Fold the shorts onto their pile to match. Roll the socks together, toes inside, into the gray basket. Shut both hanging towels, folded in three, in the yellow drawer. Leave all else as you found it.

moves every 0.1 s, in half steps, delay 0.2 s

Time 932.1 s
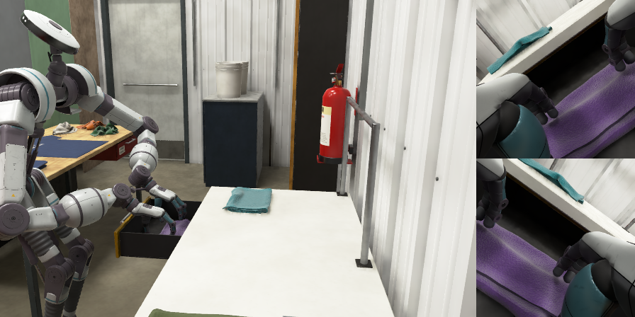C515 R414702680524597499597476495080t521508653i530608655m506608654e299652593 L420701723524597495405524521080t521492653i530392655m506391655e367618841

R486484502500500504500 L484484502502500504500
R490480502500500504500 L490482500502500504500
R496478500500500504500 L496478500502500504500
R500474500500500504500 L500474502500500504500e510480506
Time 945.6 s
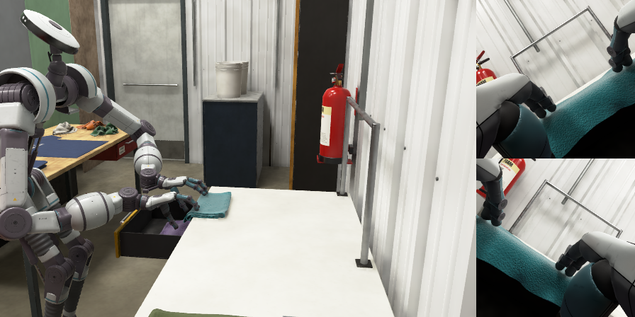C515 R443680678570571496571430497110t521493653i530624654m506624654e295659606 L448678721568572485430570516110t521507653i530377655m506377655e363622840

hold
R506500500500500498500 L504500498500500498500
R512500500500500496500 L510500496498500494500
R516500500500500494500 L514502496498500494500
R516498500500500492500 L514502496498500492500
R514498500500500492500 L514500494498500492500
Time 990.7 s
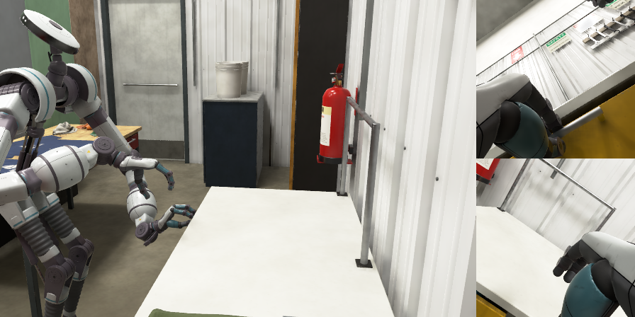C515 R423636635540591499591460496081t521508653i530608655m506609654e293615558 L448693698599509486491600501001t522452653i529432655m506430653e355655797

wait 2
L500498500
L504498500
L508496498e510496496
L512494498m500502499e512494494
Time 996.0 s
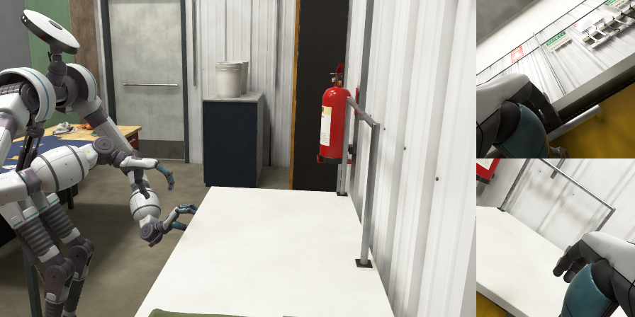C515 R423636636541591499591459496081t521508653i530608655m506609654e293615558 L454693697599508486492600501029t522467653i530416654m506418654e358654793

L466498503502502504500m500495502
L460500505m500503500
L456498505500502504500m500508498
L458498505500502504500m500508498
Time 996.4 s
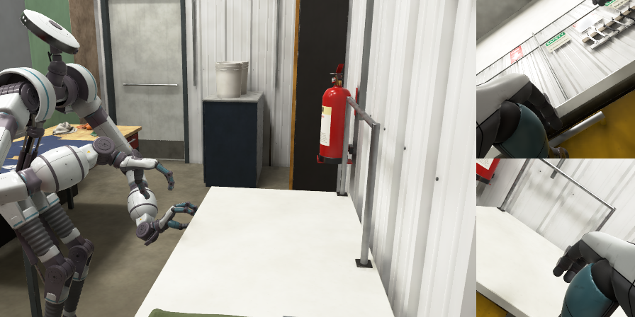C515 R423636635540591499591460496081t521508653i530608655m506609654e293615558 L448692698598510485490599502033t522467653i530417654m505408657e356654796

L460498505500502504500t500503500i500497500m500502498e487498526
L466496505502502504500t500507500i500493500m500496499e491496526
L470494505502502506500t500510500i500491500m500491500e489496526
L472490509502502508500t500511500i500490500m500490500e487494532
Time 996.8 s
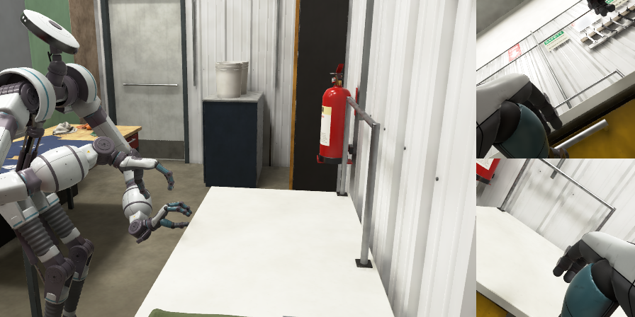C515 R423636635541591499591459496081t521508653i530608655m506609654e293615558 L440692699598513484487599502032t522468653i530416654m505415654e352655802

L472484515500502510500t500511500i500489500m500489500e487490540
L472478521502502512500t500511500i500489500m500489500
L473472527502502514500t500511500i500489500m500489500
L477468532504502518500t500509500i500491500m500491500
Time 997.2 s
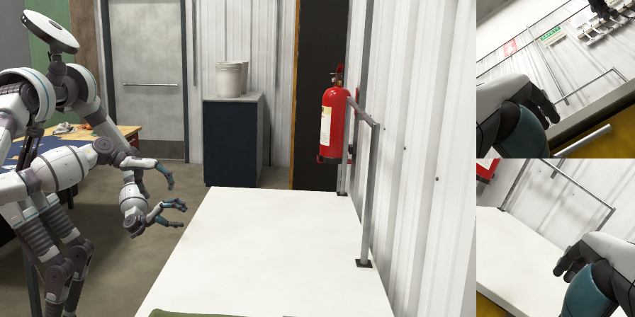C515 R423636635541591499591459496081t521508653i530608655m506609654e293615558 L434690701597520483481598503059t521482653i530402655m505402654e350653809

L479464534504502518500i500495500
L481460538504502520500
L483458540504502520500
L485456540504502520500e495458564
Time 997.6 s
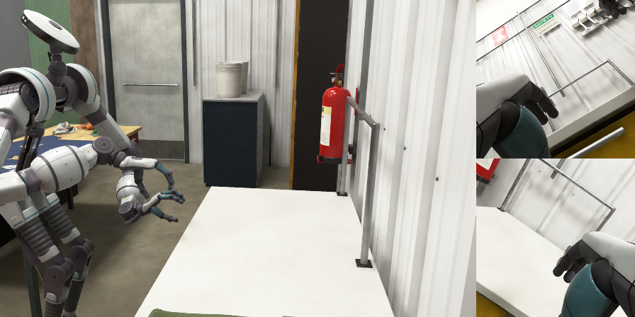C515 R423636636541591499591459496081t521508653i530608655m506609654e293615558 L429684708593532483469595506079t521492653i530392655m505392654e347648821

L487458538504502520500e499458558
L493458536504500518500e499458554
L497458536504500518500
L499456536504500516500
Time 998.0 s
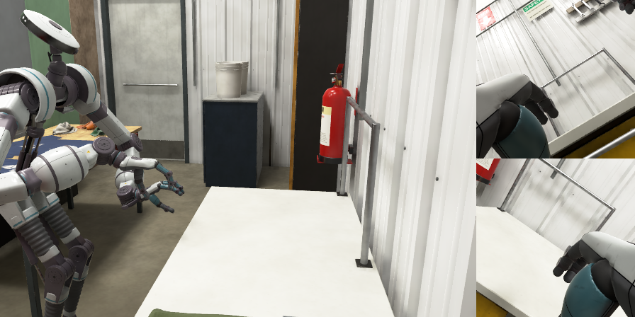C515 R423636636541591499591459496081t521508653i530608655m506609654e293615558 L426676716587546483455589509079t521492653i530392655m505392654e345640834

L499458538504500516500
L499456538502500516500
L501454538502500516500
L503452540504500516500e505444546
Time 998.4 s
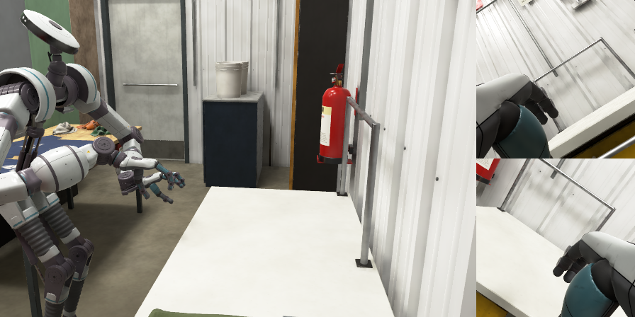C515 R423636635541591499591459496081t521508653i530608655m506609654e293615558 L425668723581557484445582511079t521492653i530392655m505391654e345632844

L503452542504500518500e507440546
L503450544504500518500e505436546
L503448544504500518500e501436544
L505444546504500516500e499432544
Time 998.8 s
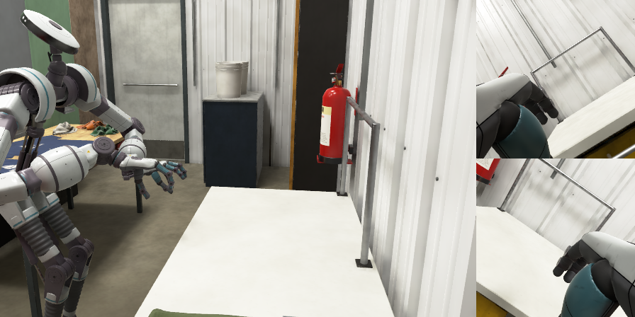C515 R423636635541591499591459496081t521508653i530608655m506609654e293615558 L426659731573566485435575513079t521492653i530392655m505391654e345621854

L505444546504500516500e497428544
L507444548504500516500e495424542
L507446546502500516500e493426538
L505466530e495452526
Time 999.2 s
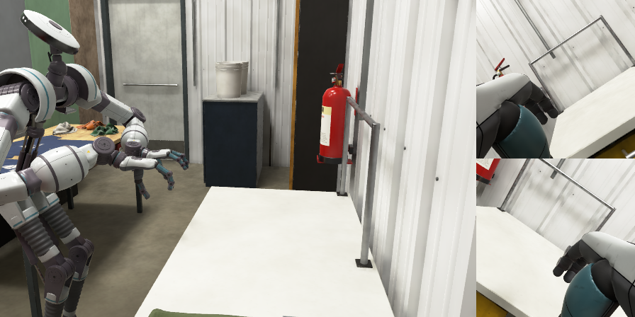C515 R423636635541591499591459496081t521508653i530608655m506609654e293615558 L426648741565575487427566515080t521492653i530392655m505391654e345607863

L502486512500500504500
hold
hold
hold
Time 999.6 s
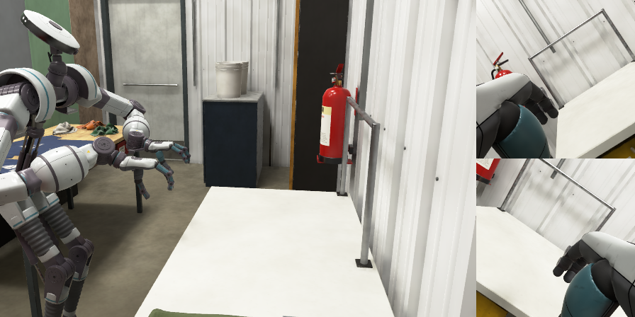C515 R423636636541591499591459496081t521508653i530608655m506609654e293615558 L427643746560579487423562515080t521492653i530392655m505391654e344597868

E491499
L500500500 E467496
E434492
E404488
E390486
